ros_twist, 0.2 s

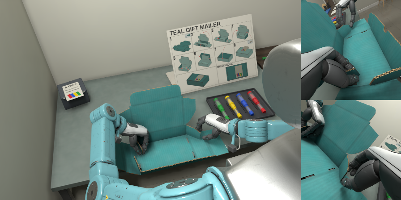R 474 9 886, 30 35 -89, 85 32 41, 19, tips 15 30 124, 21 64 125, 4 64 125. L 485 251 868, -25 0 -97, -30 95 8, 0, tips 17 -38 125, 22 -51 125, 4 -51 123. Base. Camera -122 323 1666, 73 -15 -67, -27 -96 -7

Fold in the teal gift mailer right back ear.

right_twist: {linear: {x: -0.075, y: 0.094, z: 0.003}, angular: {x: -0.44, y: -0.13, z: -0.55}}
right_gripper: {position: 0.018}
right_thumb: {thumb_x: 0.000, thumb_y: 0.000, thumb_z: 0.000}
right_index: {index_x: 0.000, index_y: 0.000, index_z: 0.000}
right_middle: {middle_x: 0.000, middle_y: 0.000, middle_z: 0.000}
left_twist: {linear: {x: 0.000, y: 0.000, z: 0.000}, angular: {x: 0.00, y: 0.00, z: 0.00}}
left_gripper: {position: 0.001}
left_thumb: {thumb_x: 0.000, thumb_y: 0.000, thumb_z: 0.000}
left_index: {index_x: 0.000, index_y: 0.000, index_z: 0.000}
left_middle: {middle_x: 0.000, middle_y: 0.000, middle_z: 0.000}
cmd_vel: {linear: {x: 0.000, y: 0.000}, angular: {z: 0.00}}
